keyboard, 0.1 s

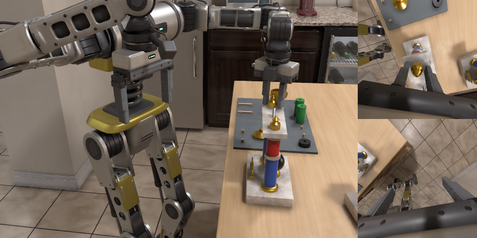R -73 302 676, 0 100 0, -65 0 -76, 110. L 258 434 979, 0 100 0, 77 0 -64, 35. Camera 668, -1 44 90, 100 3 0

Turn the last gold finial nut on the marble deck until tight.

-
